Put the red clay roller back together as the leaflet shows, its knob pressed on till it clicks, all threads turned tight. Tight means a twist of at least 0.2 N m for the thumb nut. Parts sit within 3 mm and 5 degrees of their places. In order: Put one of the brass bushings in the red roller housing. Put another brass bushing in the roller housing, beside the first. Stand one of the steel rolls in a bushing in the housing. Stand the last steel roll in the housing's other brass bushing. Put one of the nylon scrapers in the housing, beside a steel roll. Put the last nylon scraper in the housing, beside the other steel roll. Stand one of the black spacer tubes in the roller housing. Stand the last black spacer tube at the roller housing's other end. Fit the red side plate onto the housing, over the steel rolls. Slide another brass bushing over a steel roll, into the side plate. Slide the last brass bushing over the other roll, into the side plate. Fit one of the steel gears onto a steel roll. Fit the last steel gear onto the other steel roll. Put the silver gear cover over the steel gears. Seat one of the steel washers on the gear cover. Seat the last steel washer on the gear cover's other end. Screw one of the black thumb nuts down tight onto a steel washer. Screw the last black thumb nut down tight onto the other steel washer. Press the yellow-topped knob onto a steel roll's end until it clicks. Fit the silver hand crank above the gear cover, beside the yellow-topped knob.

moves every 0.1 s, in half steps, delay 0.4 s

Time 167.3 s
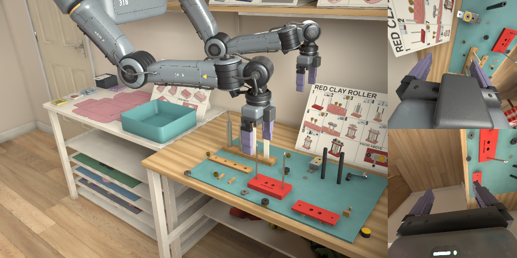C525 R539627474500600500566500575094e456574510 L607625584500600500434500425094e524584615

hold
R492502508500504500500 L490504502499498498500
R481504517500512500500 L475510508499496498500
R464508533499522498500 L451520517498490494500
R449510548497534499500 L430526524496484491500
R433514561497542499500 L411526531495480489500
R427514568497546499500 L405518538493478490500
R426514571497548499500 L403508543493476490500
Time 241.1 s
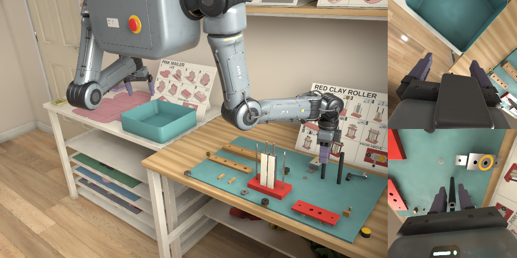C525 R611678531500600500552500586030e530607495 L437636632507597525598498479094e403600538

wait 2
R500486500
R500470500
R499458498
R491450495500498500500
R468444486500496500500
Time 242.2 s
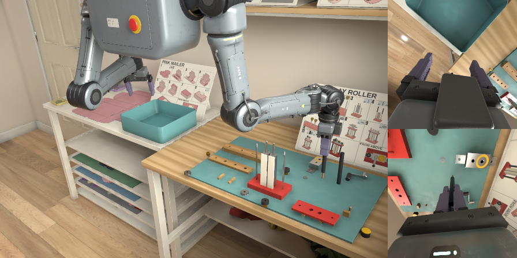C525 R610669531500600500551500586013e529608492 L437636632507597525598498479094e403600538

R422432464499492503500e443492453
R422432464501492502500
R422432466501492502500
R428434468499492503500
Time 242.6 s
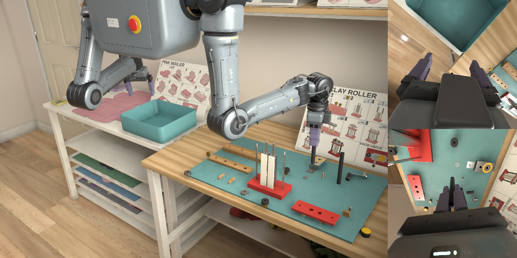C525 R596655525501600501546499589013e517609481 L437636632507597525598498479094e403600538

R435444471498492501500
R454472478
R475500487501496502500
R492506497501498502500
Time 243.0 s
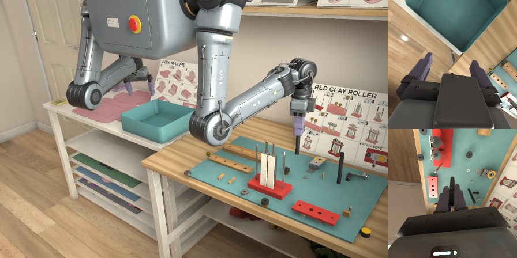C525 R579640517501600501541499591013e505606470 L437636632507597525598498479094e403600538

hold
R500500500
hold
hold
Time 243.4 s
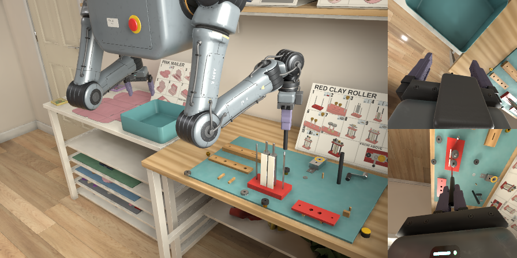C525 R569633512500600500536500593013e497603464 L437636632507597525598498479094e403600538

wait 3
R500502500
hold
R500504500
R500508500
R500510500
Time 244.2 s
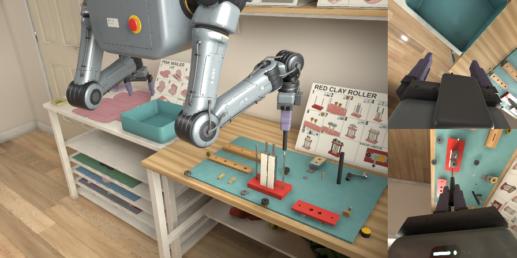C525 R569633512500600500536500593013e497603464 L437636632507597525598498479094e403600538

R500510500
R500510500
R500510500
R500510500
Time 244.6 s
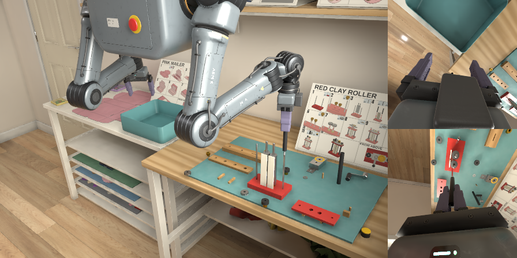C525 R569634512500600500536500593013e497603464 L437636632507597525598498479094e403600538

R500510500
R500510500
R500510500
R500508500
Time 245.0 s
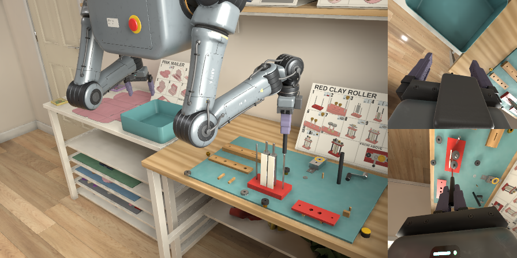C525 R569636512500600500536500593013e496603464 L437636632507597525598498479094e403600538

hold
hold
hold
R500512500
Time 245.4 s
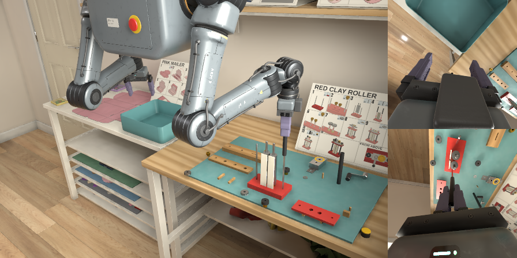C525 R569639512500600500536500593013e495602464 L437636632507597525598498479094e403600538

R500528500
R500550500
R500566500
R500574500
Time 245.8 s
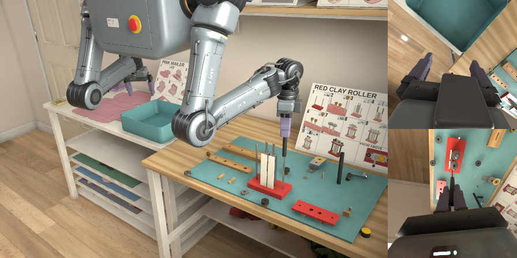C525 R569639512500600500536500593013e495602464 L437636632507597525598498479094e403600538

R500574500
R500574500
R500572500
R500556500
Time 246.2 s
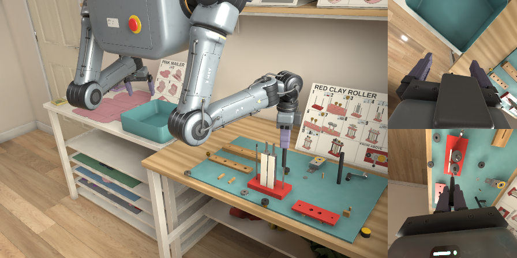C525 R569651512499600500536500593013e492602466 L437636632507597525598498479094e403600538

R500540500
R500526500
R500516500
R500508500
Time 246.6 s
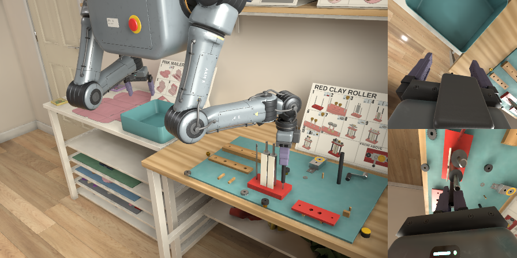C525 R569667512499600500536500593013e490602470 L437636632507597525598498479094e403600538

hold
hold
hold
R500500500500500500510
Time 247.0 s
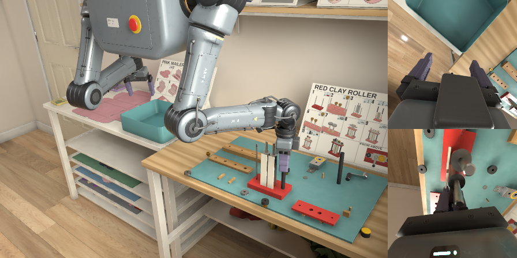C525 R569673512500600500536500593013e489602473 L437636632507597525598498479094e403600538

R500500500500500500508
hold
hold
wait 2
R500492500
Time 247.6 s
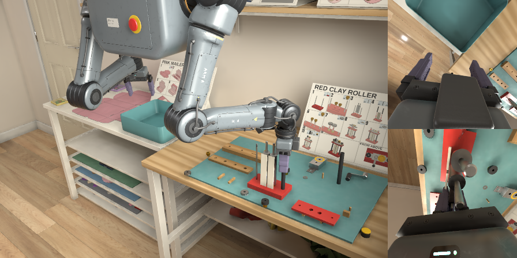C525 R569673512500600500536500593022e489602473 L437636632507597525598498479094e403600538

R500478500
R500468500
R500462500
R500458500
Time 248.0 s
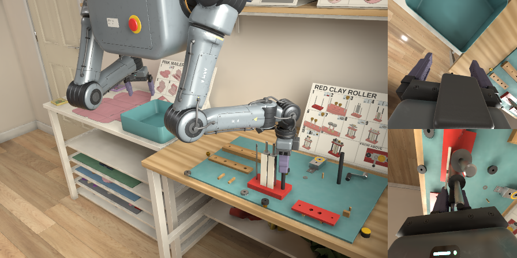C525 R569673512500600500536500593021e489602473 L437636632507597525598498479094e403600538

R500458500
R500452500
R500444500
R503436503500492500500
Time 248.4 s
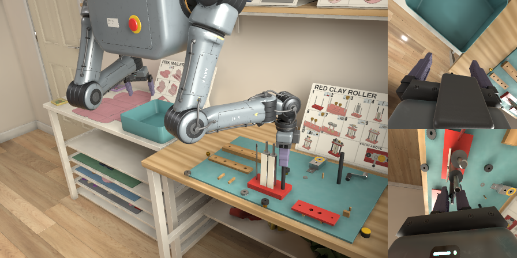C525 R569665512500600500536500593021e490602470 L437636632507597525598498479094e403600538

R507432510500478500500
R517450530500464500509
R534486555500452500500
R544512573500446500500
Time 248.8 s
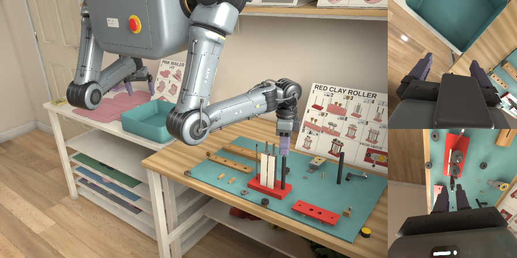C525 R569654512500600500536500593021e491602466 L437636632507597525598498479094e403600538

R548520577500446500500
R551522568500446500500
R555522557500446500500
R559522540500448500500
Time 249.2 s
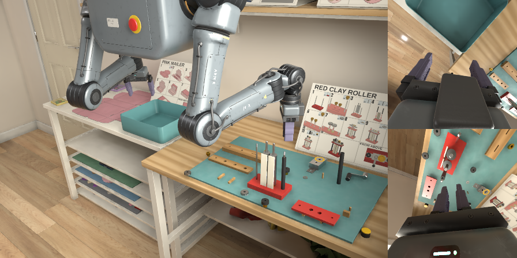C525 R574646521500600500506500600021e499605468 L437636632507597525598498479094e403600538

R561522522500448500500
R560522503500446500500
R562520487502446499500
R566520476502448499500
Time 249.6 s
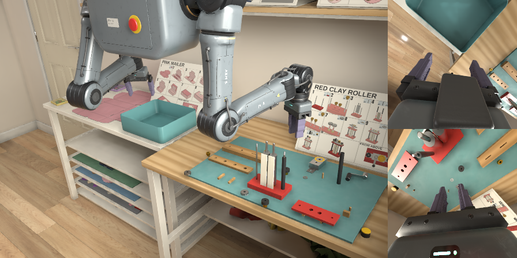C525 R586651535500600500466500594030e512608481 L437636632507596525598498479094e403600538

R568522471499448498500
R566518467499454498500
R562510467500464500500
R559504466500474500500
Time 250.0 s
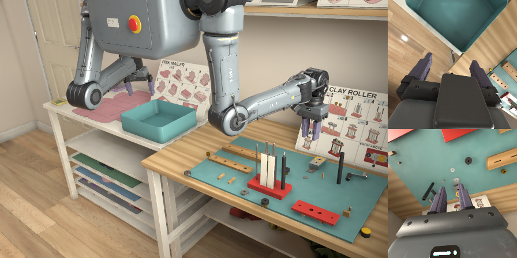C525 R599656534499600500431499572030e520609490 L437636632507597525598498479094e403600538

R557502465499480498500
R548504469499484498500
R533510480500488500500
R518512490500492500500
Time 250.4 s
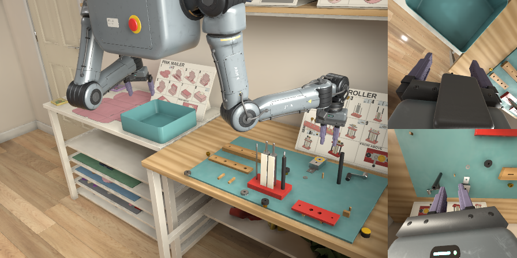C525 R614659528499600500412499547030e529608494 L437636632507597525598498479094e403600538

hold
hold
hold
hold
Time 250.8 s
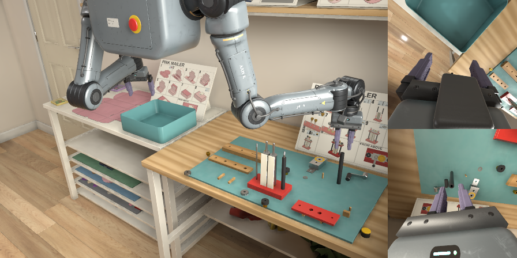C525 R623661522499600500407499537030e537606494 L437636632507597525598498479094e403600538

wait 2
R497512499
R497524499
R497530499
R500532500
R499532498
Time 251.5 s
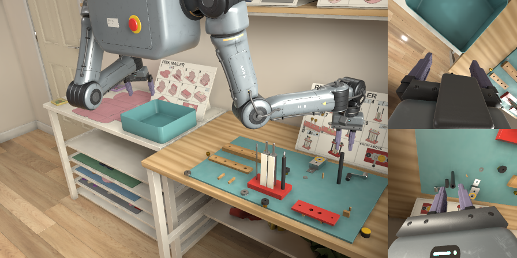C525 R623661522500600500407500536030e538606494 L437636632507597525598498479094e403600538

R499532498
R500532500
R500532500
R500530500
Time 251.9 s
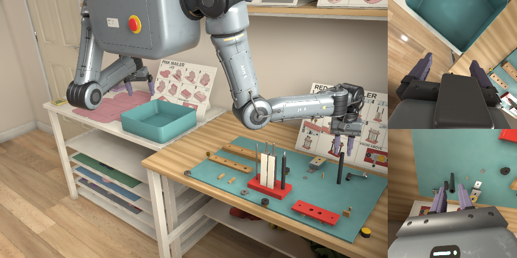C525 R623667522500600500407500536030e538606492 L437636632507597525598498479094e403600538

R500524500
R500512500
R500504500
hold
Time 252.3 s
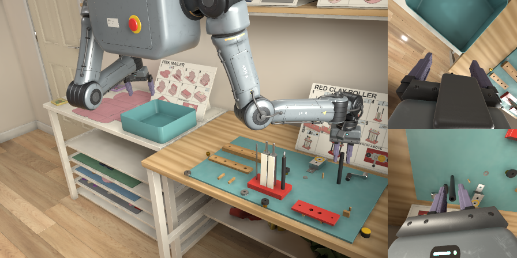C525 R622675522500600500407500536030e539606491 L437636632507597525598498479094e403600538

R500500500500500500470
hold
hold
hold
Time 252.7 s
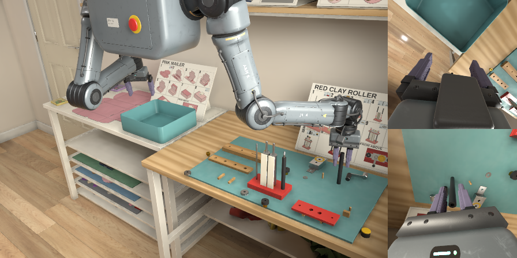C525 R622678522500600500407500536030e540606490 L437636632507597525598498479094e403600538

hold
hold
hold
hold
R500484500
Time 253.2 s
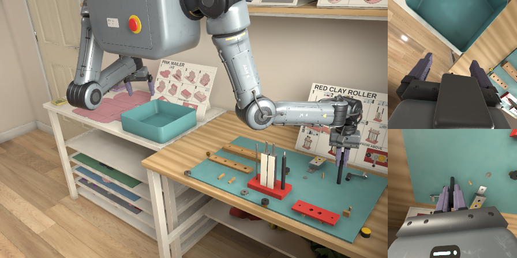C525 R622678522500600500407500536013e540606490 L437636632507597525598498479094e403600538

R500468500
R498458501500496500500
R493450503500492500500
R469442513500486500500
R440440523500480500500
R419446530500478500500
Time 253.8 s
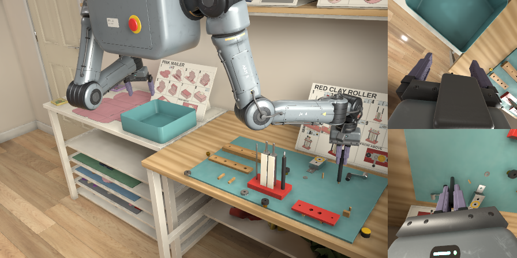C525 R622675522500600500407500536012e539606491 L437636632507597525598498479094e403600538

R408452535499478503500
R404454535499478503500
R402454531501476502500
R401456523500476500500
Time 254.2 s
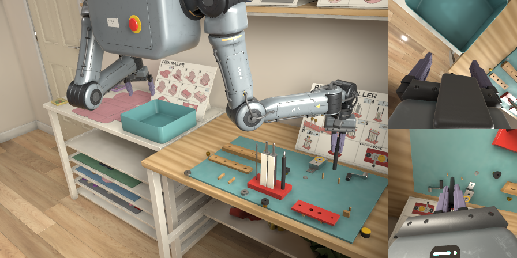C525 R616662524501600500404501526012e531607493 L437636632507597525598498479094e403600538

R399454517498476501500
R399454508499474503500e427492472
R399454502501474502500e436490447
R399456493501474502500e444488426
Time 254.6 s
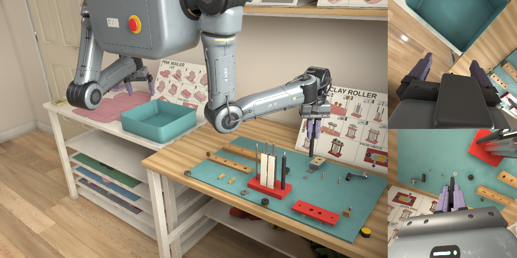C525 R595652531500600500400500510012e515608495 L437636632507597525598498479094e403600538

R399456489501474502500e447482427
R401458488501476502500e445478443
R410464488498478501500e448476455
R438486492498482501500e464480467
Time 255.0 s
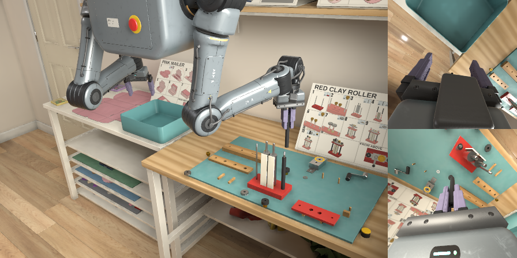C525 R573641533501600500400501491012e499607488 L437636632507597525598498479094e403600538

R468508496501488502500e480488478
R488512498
hold
hold
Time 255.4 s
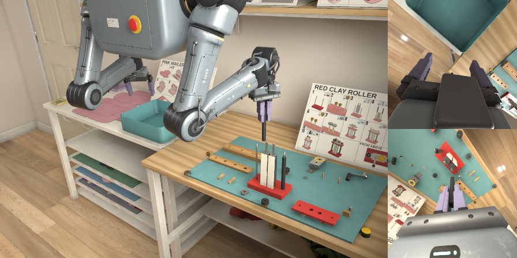C525 R553632531501600499404501473012e488602474 L437636632507597525598498479094e403600538

hold
hold
hold
hold
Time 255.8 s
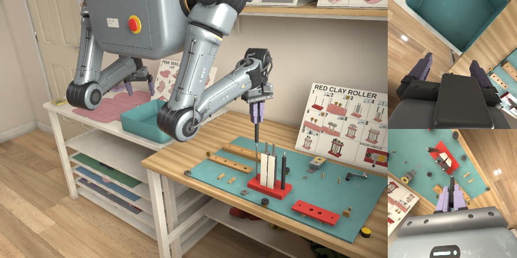C525 R548633530500600500405500468012e485601471 L437636632507597525598498479094e403600538

hold
R500502500
R500506500
R500508500
R500510500
R500510500
R500510500
R500510500
R500510500
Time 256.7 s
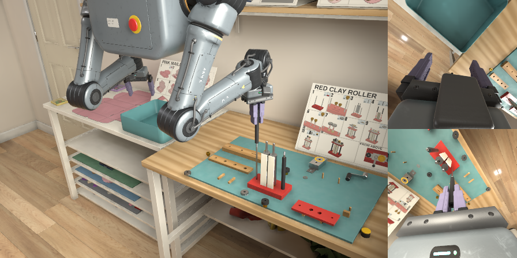C525 R548634530500600500405500468012e485601470 L437636632507597525598498479094e403600538

R500510500
R500510500
R500510500
hold
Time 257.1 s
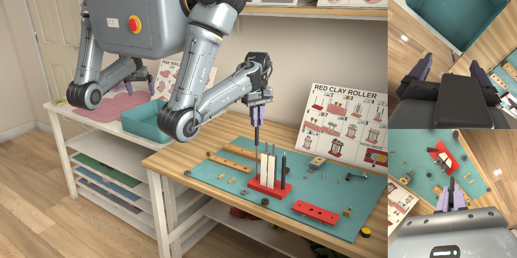C525 R548637530500600500405500468012e485600469 L437636632507597525598498479094e403600538

R500502500
hold
hold
R500514500
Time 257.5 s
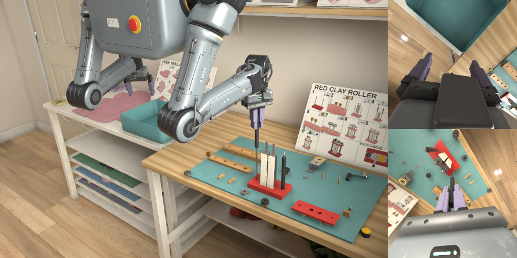C525 R549639530500600500405500468012e485600469 L437636632507597525598498479094e403600538

R500530500
R500550500
R500564500
R500572500
R500576500
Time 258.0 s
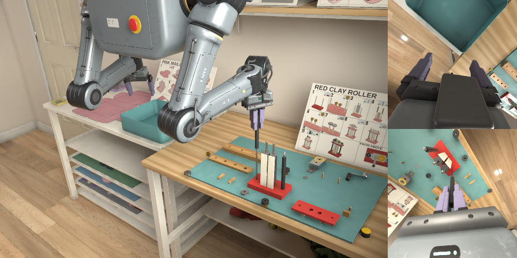C525 R549640530500600500405500468012e486600468 L437636632507597525598498479094e403600538

R500576500
R500572500
R500556500
R500540500
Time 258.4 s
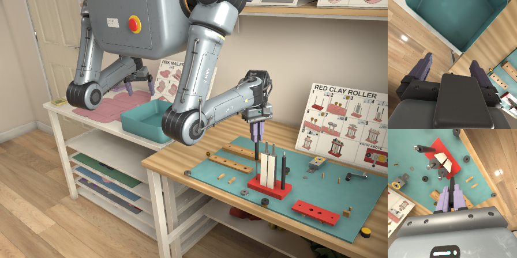C525 R549654530500600499405500468012e489600463 L437636632507597525598498479094e403600538

R498526501
R500516500
R500508500
hold
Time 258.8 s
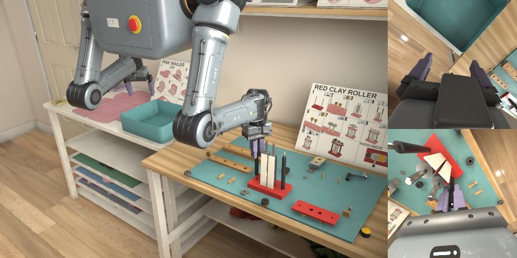C525 R549669530500600500405500468012e496601459 L437636632507597525598498479094e403600538

hold
R500500500500500500510
R500500500500500500508
hold
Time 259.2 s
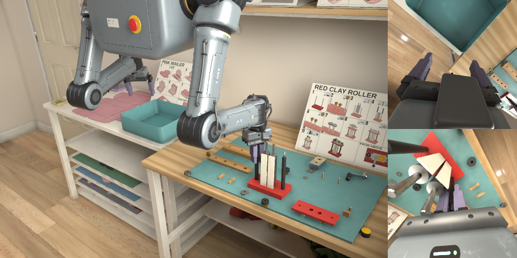C525 R548673530500600500405500468012e498601458 L437636632507597525598498479094e403600538

hold
R500498500
R500486500
R500472500
R500464500
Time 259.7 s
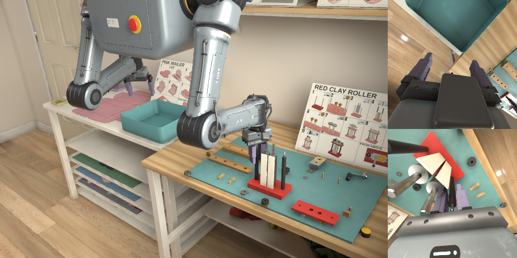C525 R549673530500600500405500468022e498601458 L437636632507597525598498479094e403600538

R500458500
R500458500
R500456500
R500446500
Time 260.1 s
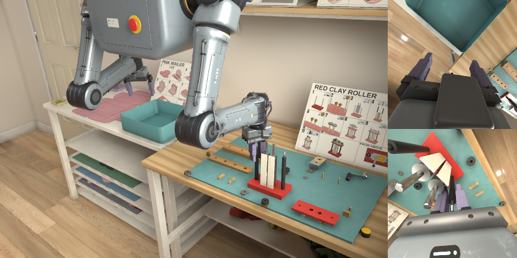C525 R548670530500600500405500468020e497601458 L437636632507597525598498479094e403600538

R501436497500498500500
R513430484500492500500
R521434474498486501500
R516458480498490501500e495498504
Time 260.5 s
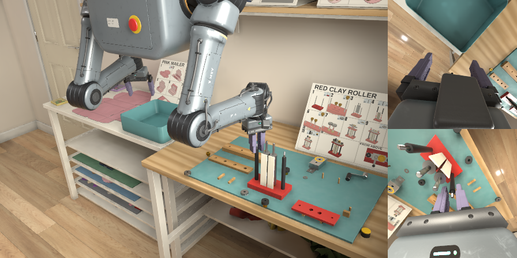C525 R549660530500600500405500468020e492601461 L437636632507597525598498479094e403600538

Re529500461
Re543502447
Re546502450
Re548502454
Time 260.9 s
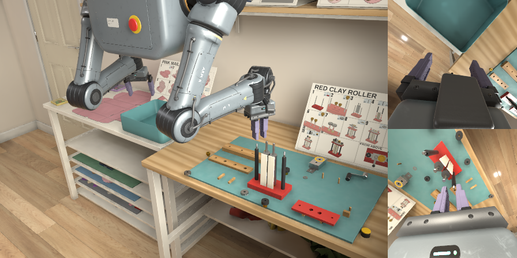C525 R551646527500600500407500463020e484600469 L437636632507597525598498479094e403600538

Re552500458
Re553500462
Re556498468
Re557498471
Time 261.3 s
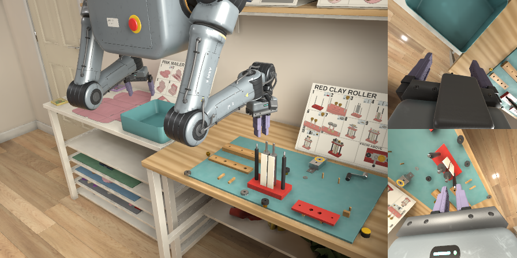C525 R552644526500600500408500461020e492600459 L437636632507597525598498479094e404600538

Re561496474
R503500497500498500540e556496478
R526500469500492500540e511494485
R551502435500484500540e455494497
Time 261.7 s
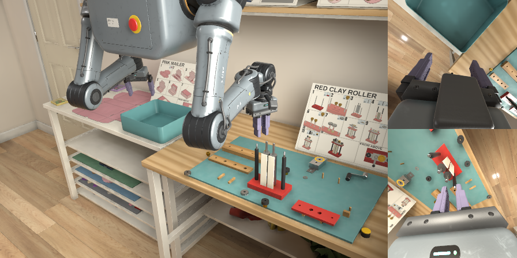C525 R552644526500600500408500461020e503600451 L437636632507597525598498479094e403600538

R561508418500478500540e430498515
R564514416500476500540e434504533
R565524418499478498540
R563534419499480498528
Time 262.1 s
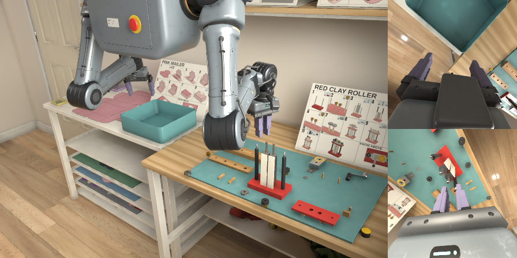C525 R554644523500600500409500459020e512599447 L437636632507597525598498479094e403600538

R559544420497480499500
R558550423497480499500
R557554425499482498500
R553560430499482498500
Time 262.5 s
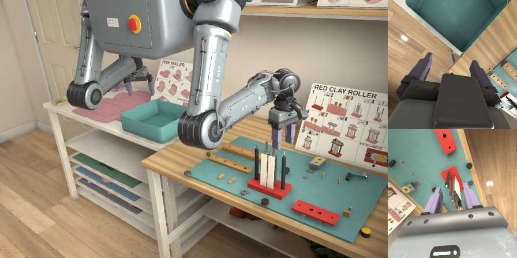C525 R568647506500600501417500444056e498599454 L437636632507597525598498479094e404600538

R542572441497482499500
R529580457497482499500
R515558478
R502522495500496500500
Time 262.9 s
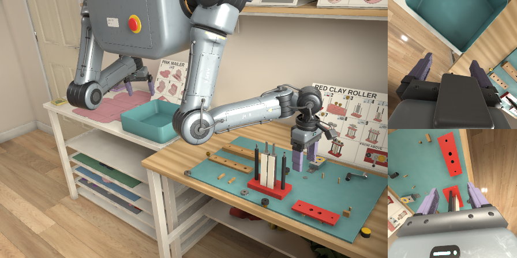C525 R581657489500600501426500433070e495604473 L437636632507597525598498479094e404600538

hold
R500500500
hold
hold
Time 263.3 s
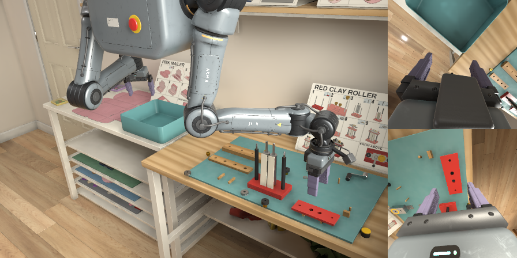C525 R587672480500600500434500425070e500607488 L437636632507596525598498479094e404600538

hold
hold
hold
hold
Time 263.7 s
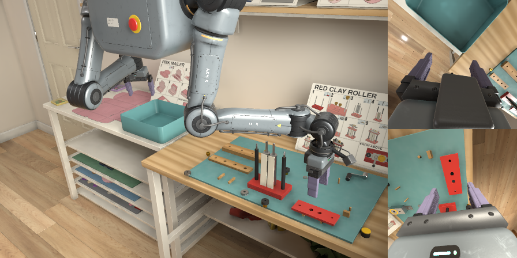C525 R587672480500600500434500425070e500607488 L437636632507597525598498479094e404600538

R503502497497500499500
R507506495
R510508493497500499500
R515510494495500498500e501502487
R516512491495500498500e500500480
R515516489495500498500e503500481
R515518494497500497500e506500482
R513520499497498497500e505500481
